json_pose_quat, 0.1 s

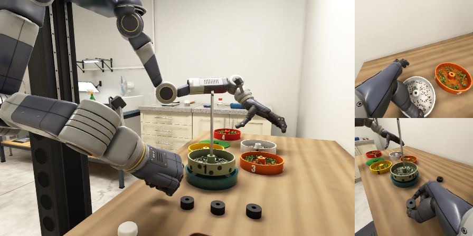R 395 -152 43, -31 50 -81, 85 53 0, 14, tips 15 26 124, 15 66 125, 6 44 64, -10 43 57, -21 41 52. L 586 299 81, 0 -47 -88, -100 0 0, 96, tips 15 36 106, 21 -130 107, 4 -131 108, -12 -131 104, -31 -125 83. Base. Camera 605 -563 268, -38 91 -16, 92 38 -1
{"right": {"position": [0.395, -0.152, 0.043], "rotation": [0.270, -0.463, -0.831, -0.150], "gripper": 0.014, "thumb": [0.015, 0.026, 0.124], "index": [0.015, 0.066, 0.125], "middle": [0.006, 0.044, 0.064], "ring": [-0.010, 0.043, 0.057], "little": [-0.021, 0.041, 0.052]}, "left": {"position": [0.586, 0.299, 0.081], "rotation": [0.173, 0.686, -0.685, 0.171], "gripper": 0.096, "thumb": [0.015, 0.036, 0.106], "index": [0.021, -0.130, 0.107], "middle": [0.004, -0.131, 0.108], "ring": [-0.012, -0.131, 0.104], "little": [-0.031, -0.125, 0.083]}, "base": [0.000, 0.000, 0.000]}

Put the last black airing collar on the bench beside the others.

{"right": {"position": [0.395, -0.152, 0.031], "gripper": 0.000, "thumb": [0.016, 0.032, 0.123], "index": [0.016, 0.060, 0.124]}}
